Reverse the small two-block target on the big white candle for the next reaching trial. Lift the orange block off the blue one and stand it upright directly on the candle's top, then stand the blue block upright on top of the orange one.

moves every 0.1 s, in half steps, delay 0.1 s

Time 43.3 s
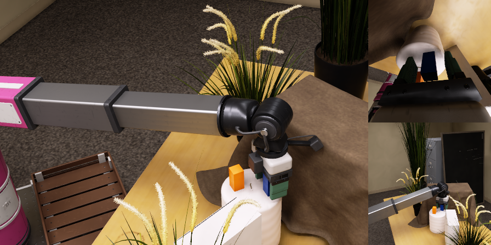C539 R533736481500600500535500406062e511691491

hold
R500498502500500500460
R500498502500500500460
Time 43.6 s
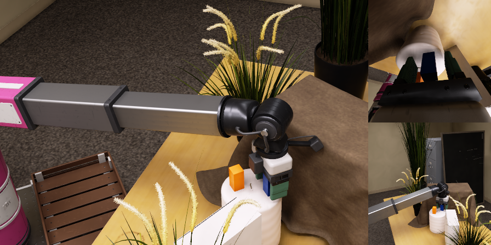C539 R533736481500600500535500406062e511691491

R500496502500500500460
R500496502500500500464
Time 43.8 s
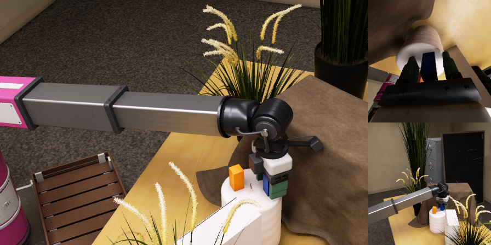C539 R533736481500600500535500406039e511691491

hold
hold
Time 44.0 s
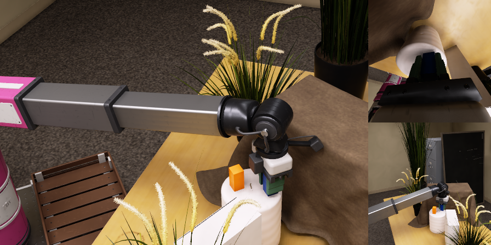C539 R533736481500600500535500406026e511691491

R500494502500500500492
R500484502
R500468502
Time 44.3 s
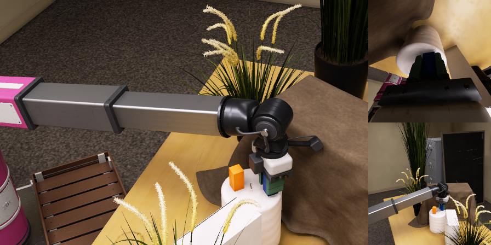C539 R533736481500600500535500406026e511691491

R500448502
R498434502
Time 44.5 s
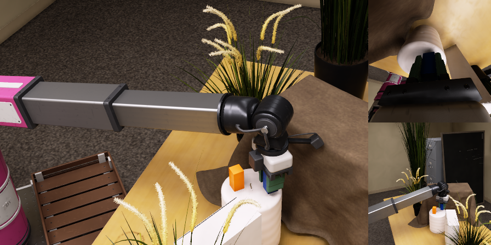C539 R533733481500600500535500406026e511688491

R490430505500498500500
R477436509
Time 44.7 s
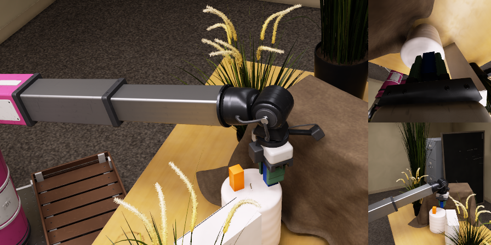C539 R533726481500600500535500406027e511682491

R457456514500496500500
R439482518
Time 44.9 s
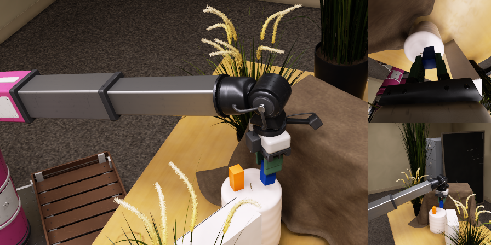C539 R531719482500600500536500407027e509676492

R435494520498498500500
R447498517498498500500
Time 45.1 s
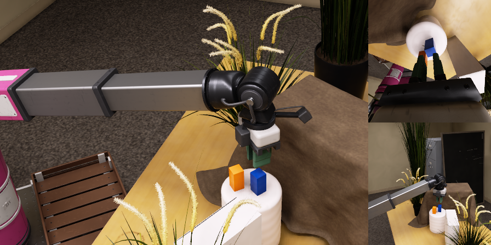C539 R524717483500600500537500407018e503674493

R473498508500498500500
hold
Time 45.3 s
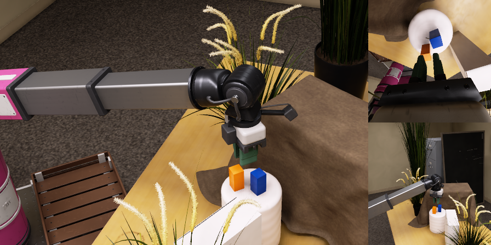C539 R518717485500600500538500407018e497674496

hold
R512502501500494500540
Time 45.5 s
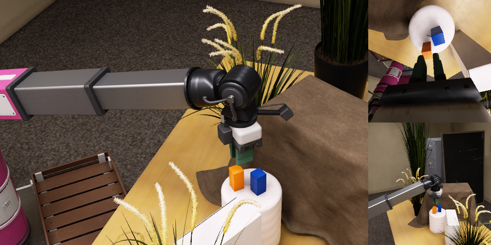C539 R517717485500600500538500408018e496674496

R526510498500488500540
R538514496500482500537
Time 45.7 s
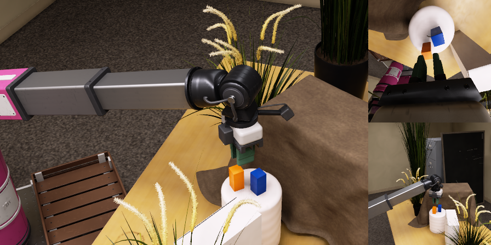C539 R518717485500600500540500408025e497675495

R542514494500480500500
R534512496500482500500
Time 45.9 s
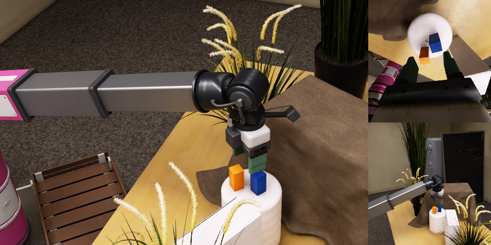C539 R521719485500600500544500410058e501676495

R524508497500488500500
R512504499
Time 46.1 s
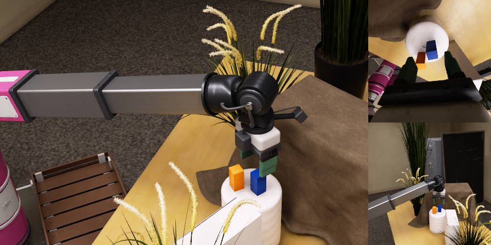C539 R527721484500600500552500415062e505678494

hold
hold
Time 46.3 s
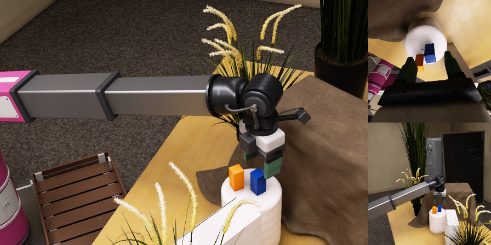C539 R528722483500600500554500416062e506679493

hold
hold
R500518504
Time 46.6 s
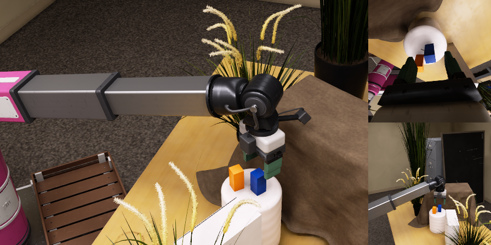C539 R528722483500600500554500416062e506679493

R500538504
R500548502
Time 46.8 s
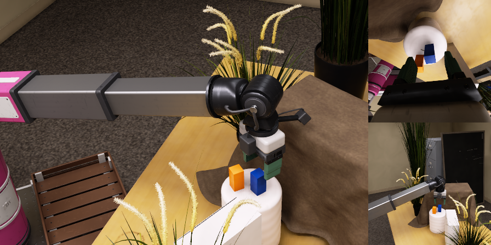C539 R528724483500600500554500416062e506680493

R500548502
R500540502
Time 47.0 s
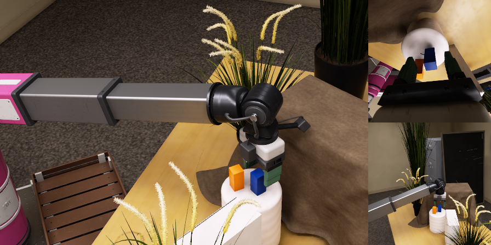C539 R528728483500600500554500416062e506685493

R500526502
R500510502
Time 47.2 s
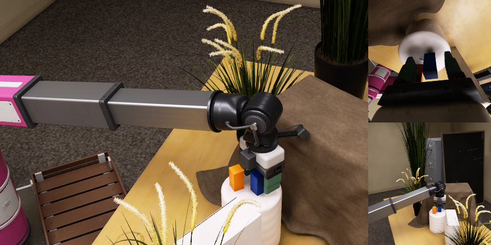C539 R528734483500600500554500416062e506690493

hold
hold
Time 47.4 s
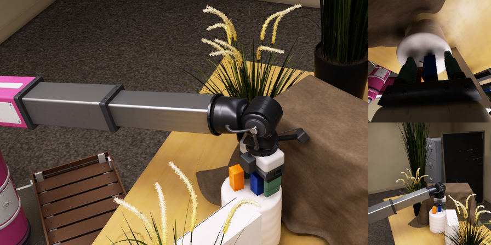C539 R528736483500600500554500416062e506691493

R500496502498500500460
R500498502498500500460
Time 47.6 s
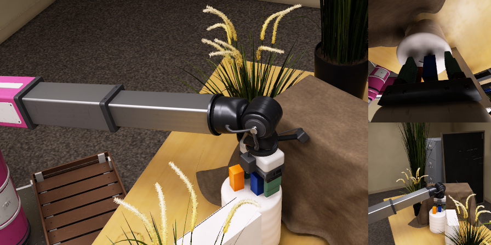C539 R528736483500600500554500416062e506691494

R500498502500500500460
R500498502500500500473
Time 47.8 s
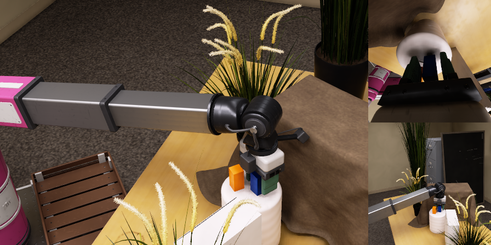C539 R528736483500600500554500416030e506691494

hold
hold
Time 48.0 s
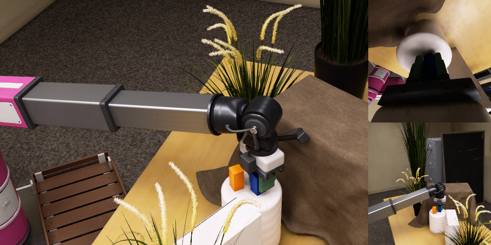C539 R528736483500600500554500416026e506691494

R500496502500500500492
hold
R500490502
R500476502
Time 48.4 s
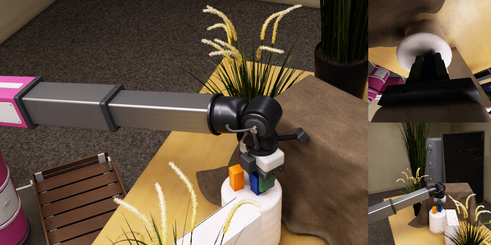C539 R528736484500600500554500416026e506691494

R500456502500502500500
R500438502500506500500
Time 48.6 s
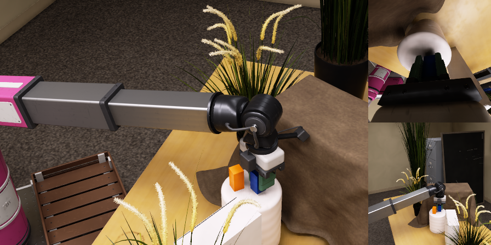C539 R528734484500600500554500416026e506690494

R494430504500510500500
R482432507500516500500
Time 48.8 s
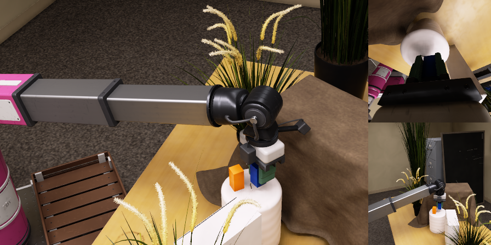C539 R528728484500600500552500415026e506684494

R467446512500518500500
R451472517500516500500
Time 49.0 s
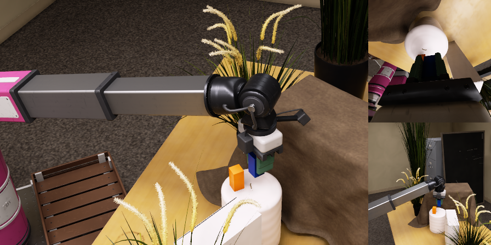C539 R526720484500600500547500412026e505677494

R451494517500510500500
R463504512
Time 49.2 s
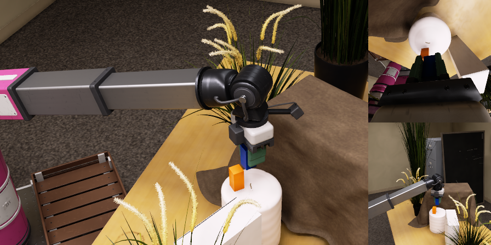C539 R521717486500600500541500409026e500674496

R482506507
R494502504
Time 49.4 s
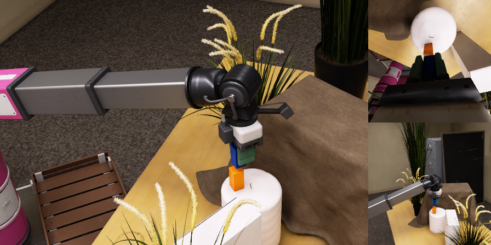C539 R517718487500600500540500408026e495675497

hold
hold
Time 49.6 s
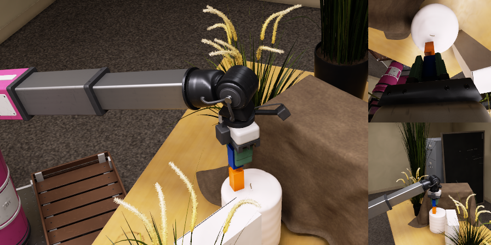C539 R516718487500600500540500408026e494676497

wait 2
R500504504500502500500
R502510504
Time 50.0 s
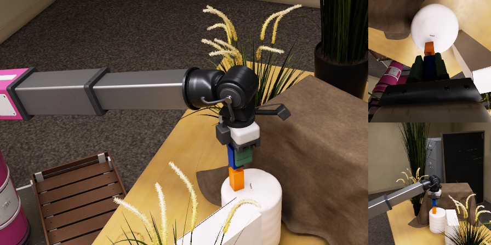C539 R516719487500600500540500408026e495676497

R502512502
R500510502
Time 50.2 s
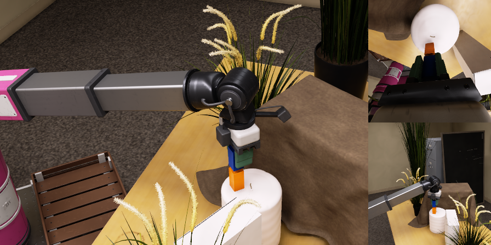C539 R516720487500600500539500408026e495677497

R500506502
R500502502
